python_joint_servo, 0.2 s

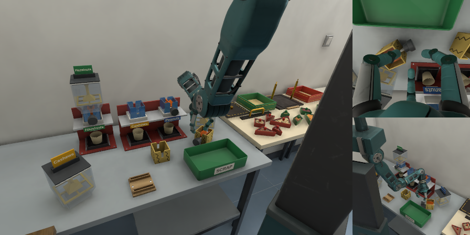R joints 31 17 77 -39 -105 -78, 369 -248 118, 0 0 -100, 76 65 1, 54, tips 0 -35 153, 30 17 153, -30 18 153. Torso joints 798. Base. Camera -94 402 611, 60 -64 -49, -71 -70 4
arm.servo_j([0.535, 0.298, 1.337, -0.676, -1.826, -1.357])
arm.gripper.move(0.054)
arm.move_thumb(0.000, -0.035, 0.153)
arm.move_index(0.030, 0.017, 0.153)
arm.move_middle(-0.030, 0.018, 0.153)
torso.move(0.798)
base.move(0.000, 0.000, 0.000)

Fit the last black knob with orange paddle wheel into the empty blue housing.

arm.servo_j([0.547, 0.296, 1.294, -0.666, -1.807, -1.306])
arm.gripper.move(0.053)
arm.move_index(0.031, 0.017, 0.153)
arm.move_middle(-0.030, 0.017, 0.153)
